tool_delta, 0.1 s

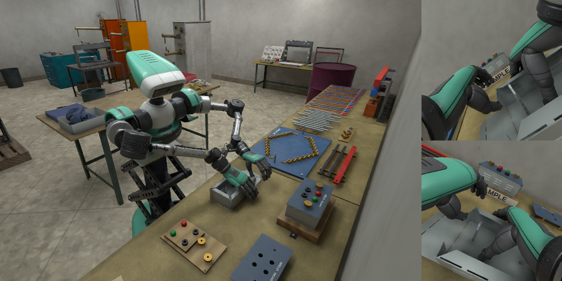R 147 699 818, 29 95 14, 78 -14 -61, 96, tips 14 -13 123, 21 106 124, 4 106 125, -13 107 122, -28 103 103. L 218 666 854, 30 80 -51, -52 59 62, 50, tips 19 -14 125, 21 -79 126, 4 -80 126, -12 -79 122, -28 -82 109. Base. Camera 721, -1 48 88, 100 1 0

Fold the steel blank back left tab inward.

R493502514495499499493t496523504i500500500m500500500l500501500 L483501496500501501491t498495500i500505500m500506500r500505500l500505500 B500500500
